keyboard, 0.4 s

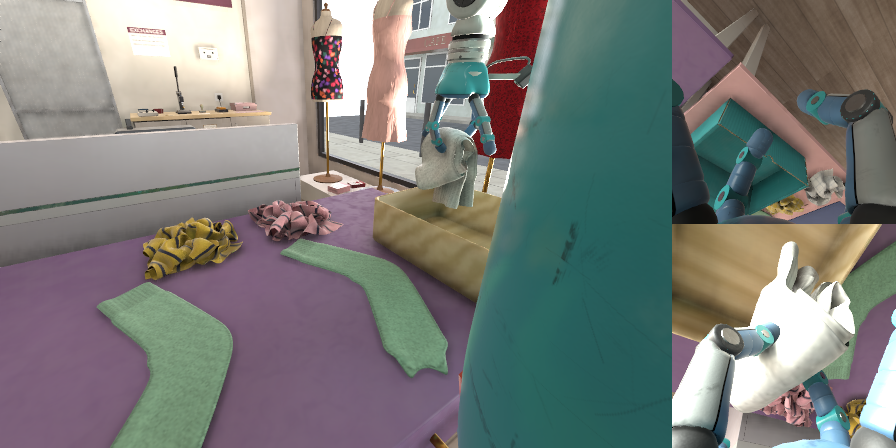R 204 90 522, -1 100 -1, -97 -1 -23, 17, tips 0 -12 124, 92 0 112, 0 18 124, -93 0 112. L -303 14 -216, -2 100 0, 63 1 -78, 30, tips 0 22 123, 95 0 110, 0 -21 123, -93 0 111. Base. Head -58 25. Camera 1115, 0 42 91, 100 0 0

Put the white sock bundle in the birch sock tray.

R> a3 f56 w8 x15 index 3 0 -2
